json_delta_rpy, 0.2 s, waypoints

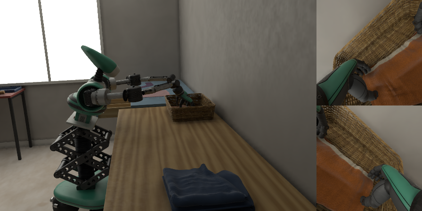R 741 -94 831, -11 -2 -99, 99 4 -11, 62, tips 15 8 124, 21 85 125, 4 86 125, -13 86 122, -28 88 109. L 744 133 831, -12 1 -99, -99 3 12, 62, tips 15 -9 124, 21 -85 126, 4 -85 125, -13 -86 122, -27 -85 110. Base. Camera 439 -2140 1393, 5 97 -24, 100 -6 -4

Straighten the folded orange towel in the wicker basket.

{"right": {"position": {"x": -0.3, "y": 0.8, "z": -7.4}, "rotation": {"roll": -0.1, "pitch": 1.1, "yaw": 0.1}, "thumb": {"thumb_x": 0.1, "thumb_y": -0.1, "thumb_z": 0.4}, "index": {"index_x": 0.0, "index_y": 0.1, "index_z": 0.0}, "middle": {"middle_x": 0.0, "middle_y": -0.2, "middle_z": 0.0}, "ring": {"ring_x": 0.0, "ring_y": 0.2, "ring_z": 0.0}, "little": {"little_x": 0.1, "little_y": 0.0, "little_z": 0.0}}, "left": {"position": {"x": 0.0, "y": -0.2, "z": -7.0}, "rotation": {"roll": -0.2, "pitch": 1.1, "yaw": 0.1}, "grip": 0.65, "thumb": {"thumb_x": 0.1, "thumb_y": 0.2, "thumb_z": 0.0}, "index": {"index_x": 0.0, "index_y": -0.2, "index_z": 0.0}, "middle": {"middle_x": 0.0, "middle_y": 0.6, "middle_z": 0.0}, "ring": {"ring_x": 0.0, "ring_y": -0.2, "ring_z": 0.0}, "little": {"little_x": 0.0, "little_y": 1.0, "little_z": 0.0}}}
